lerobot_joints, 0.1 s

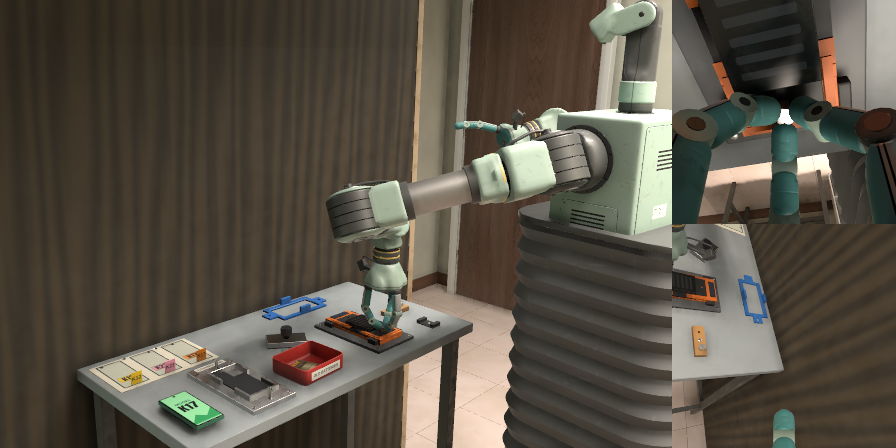R joints 47 40 -25 131 -124 75 -115, 470 -61 390, 41 85 -32, 91 -39 13, 142, tips 0 -82 147, 71 41 147, -71 41 147. L joints 67 55 -92 113 95 -90 -157, 412 275 43, 0 0 -100, 41 -91 0, 8, tips 0 13 146, 10 -5 145, -10 -5 145. Torso joints 490. Camera -660 1285 648, 75 -61 -25, -63 -78 1
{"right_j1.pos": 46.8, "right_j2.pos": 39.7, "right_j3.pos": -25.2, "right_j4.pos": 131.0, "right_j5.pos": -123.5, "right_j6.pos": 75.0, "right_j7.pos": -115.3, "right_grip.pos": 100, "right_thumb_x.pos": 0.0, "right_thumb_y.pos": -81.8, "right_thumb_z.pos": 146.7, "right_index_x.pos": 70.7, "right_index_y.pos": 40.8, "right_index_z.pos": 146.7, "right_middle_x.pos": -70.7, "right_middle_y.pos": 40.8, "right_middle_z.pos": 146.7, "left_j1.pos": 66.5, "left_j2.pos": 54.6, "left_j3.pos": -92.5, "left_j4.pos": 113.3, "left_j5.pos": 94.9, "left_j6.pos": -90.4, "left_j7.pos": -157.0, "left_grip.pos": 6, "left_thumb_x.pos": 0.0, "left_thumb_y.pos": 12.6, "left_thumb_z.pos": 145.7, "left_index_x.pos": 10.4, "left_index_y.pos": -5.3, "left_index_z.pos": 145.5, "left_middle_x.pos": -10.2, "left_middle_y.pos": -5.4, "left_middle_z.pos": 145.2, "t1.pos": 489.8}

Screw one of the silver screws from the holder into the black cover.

{"right_j1.pos": 46.8, "right_j2.pos": 39.7, "right_j3.pos": -25.2, "right_j4.pos": 131.0, "right_j5.pos": -123.5, "right_j6.pos": 75.0, "right_j7.pos": -115.3, "right_grip.pos": 100, "right_thumb_x.pos": 0.0, "right_thumb_y.pos": -81.8, "right_thumb_z.pos": 146.7, "right_index_x.pos": 70.7, "right_index_y.pos": 40.8, "right_index_z.pos": 146.8, "right_middle_x.pos": -70.7, "right_middle_y.pos": 40.8, "right_middle_z.pos": 146.8, "left_j1.pos": 66.6, "left_j2.pos": 54.6, "left_j3.pos": -92.1, "left_j4.pos": 113.3, "left_j5.pos": 95.5, "left_j6.pos": -90.8, "left_j7.pos": -166.7, "left_grip.pos": 6, "left_thumb_x.pos": 0.0, "left_thumb_y.pos": 14.2, "left_thumb_z.pos": 145.7, "left_index_x.pos": 12.0, "left_index_y.pos": -5.9, "left_index_z.pos": 145.5, "left_middle_x.pos": -11.8, "left_middle_y.pos": -6.0, "left_middle_z.pos": 145.2, "t1.pos": 489.8}
